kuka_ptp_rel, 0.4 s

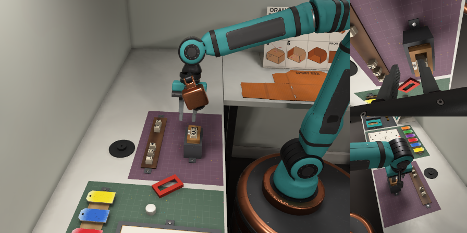R joints -20 -12 118 18 71 -88, 485 220 114, -3 30 -95, -98 -20 -3, 32. Camera 258 1048 735, 25 -77 -58, -95 -30 -1

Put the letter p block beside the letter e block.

PTP_REL {A1 6.31, A2 6.50, A3 -5.41, A4 0.31, A5 1.84, A6 -6.17}
